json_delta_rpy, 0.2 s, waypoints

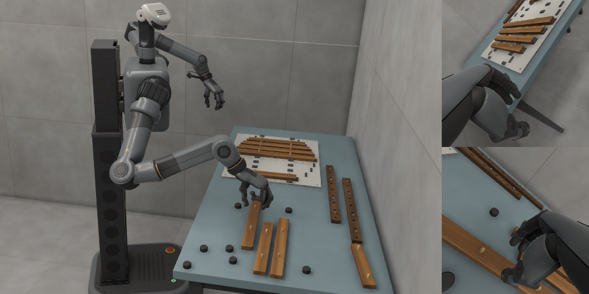R 386 -519 61, 3 -1 -100, 95 -31 4, 40, tips 16 18 124, 26 74 125, 6 75 125, -13 40 66. L 380 403 108, -1 0 -100, -71 71 0, 40, tips 17 -18 124, 26 -75 124, 6 -75 125, -13 -40 66. Base. Camera 20 -1840 814, 17 91 -38, 99 -16 4

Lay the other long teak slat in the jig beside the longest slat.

{"right": {"position": {"x": -4.9, "y": -5.8, "z": -12.4}, "rotation": {"roll": -0.1, "pitch": 0.3, "yaw": -0.1}, "grip": 0.41, "thumb": {"thumb_x": 0.0, "thumb_y": -0.3, "thumb_z": 0.0}, "index": {"index_x": 0.2, "index_y": 0.7, "index_z": -0.7}, "middle": {"middle_x": 0.0, "middle_y": 0.5, "middle_z": -0.1}, "ring": {"ring_x": 0.0, "ring_y": 0.0, "ring_z": 0.1}}, "left": {"position": {"x": 0.4, "y": -0.4, "z": 0.2}, "rotation": {"roll": 0.2, "pitch": 0.1, "yaw": 0.3}, "grip": 0.41, "thumb": {"thumb_x": -0.1, "thumb_y": -0.2, "thumb_z": 0.0}, "index": {"index_x": -0.1, "index_y": -0.1, "index_z": 0.0}, "middle": {"middle_x": 0.0, "middle_y": -0.5, "middle_z": 0.0}, "ring": {"ring_x": 0.0, "ring_y": 0.0, "ring_z": 0.1}}}
